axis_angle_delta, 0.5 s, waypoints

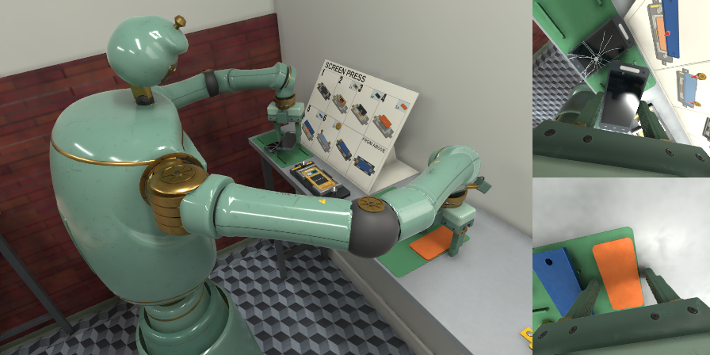R 602 -373 14, 0 1 -100, 1 -100 -1, 76. L 516 170 79, 0 1 -100, 68 -73 0, 57. Base. Camera 54 -760 646, 30 77 -57, 89 -44 -13

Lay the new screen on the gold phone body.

right position: 0.0 0.0 0.0
left position: -0.3 -14.4 -0.9; rotation: -0.02 0.00 1.00 37.8; gripper: 4.7
base: 0.0 0.0 0.0
